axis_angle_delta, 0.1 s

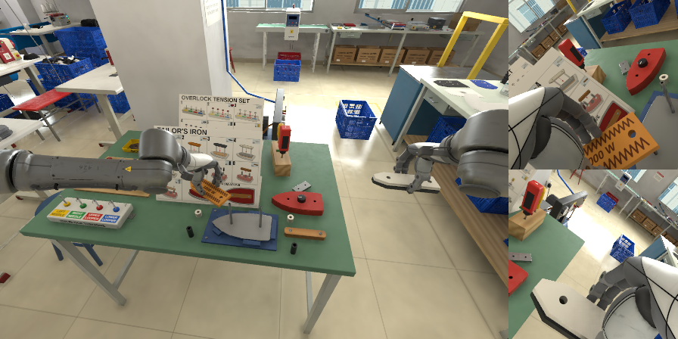R 630 -329 283, 0 0 -100, 100 0 0, 44, tips 14 21 134, 27 81 135, 7 81 136, -11 46 60. L 620 224 192, 1 0 -100, -87 49 -1, 38, tips 15 -26 135, 26 -79 135, 7 -82 136, -12 -47 60. Base. Head 8 40. Camera 141 11 694, 75 11 -65, 14 -99 0

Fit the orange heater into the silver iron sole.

right position: 0.0 0.0 0.2; rotation: -0.78 0.63 0.04 0.1; gripper: 3.0; thumb: 0.1 3.1 -0.9; index: -0.2 -1.5 -0.3; middle: -0.1 -1.5 -0.5; ring: 0.0 0.0 0.0
left position: 0.5 -3.1 0.9; rotation: 0.00 0.01 1.00 8.5; gripper: 2.3; thumb: 0.4 -3.4 -1.2; index: -0.1 1.4 -0.3; middle: -0.1 1.7 -0.5; ring: 0.0 0.0 0.0
base: 0.0 0.0 0.0
